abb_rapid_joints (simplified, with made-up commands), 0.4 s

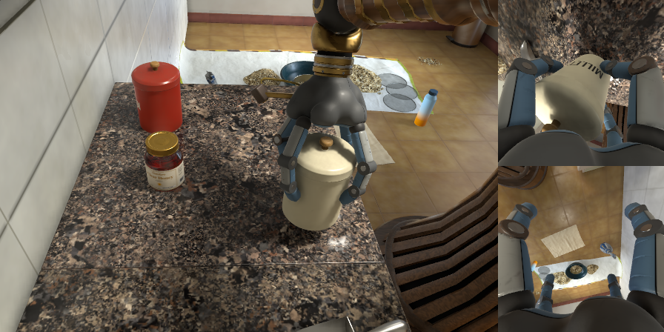R joints -32 100 81 124 83 92 133, 530 -452 265, 10 0 -100, 71 -70 7, 195, tips 0 -110 179, 109 0 179, 0 109 179, -109 0 179. L joints 55 104 -110 120 -95 88 26, 570 373 109, -5 39 -92, 79 -55 -28, 97, tips 0 60 178, 58 0 178, -1 -56 178, -58 0 178. Torso joints 335. Camera 628 849 554, 9 -74 -67, -98 -18 6
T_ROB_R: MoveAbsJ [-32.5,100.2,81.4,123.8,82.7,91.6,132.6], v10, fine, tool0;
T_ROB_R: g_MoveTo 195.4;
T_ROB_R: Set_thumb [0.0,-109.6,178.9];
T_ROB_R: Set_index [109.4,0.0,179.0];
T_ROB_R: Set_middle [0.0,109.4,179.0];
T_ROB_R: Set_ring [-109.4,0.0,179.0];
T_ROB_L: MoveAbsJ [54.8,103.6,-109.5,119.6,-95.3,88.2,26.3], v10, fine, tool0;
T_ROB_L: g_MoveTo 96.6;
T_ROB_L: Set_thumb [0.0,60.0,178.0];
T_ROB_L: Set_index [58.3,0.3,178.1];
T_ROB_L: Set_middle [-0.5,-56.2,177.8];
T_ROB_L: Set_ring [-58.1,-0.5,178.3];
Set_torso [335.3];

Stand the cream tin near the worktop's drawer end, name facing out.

T_ROB_L: MoveAbsJ [51.8,105.1,-108.2,121.2,-98.5,86.5,14.7], v150, fine, tool0;
T_ROB_L: g_MoveTo 81.9;
T_ROB_L: Set_thumb [0.0,28.9,168.0];
T_ROB_L: Set_index [12.6,0.1,159.6];
T_ROB_L: Set_middle [0.5,-12.3,159.9];
T_ROB_L: Set_ring [-12.2,0.5,159.3];
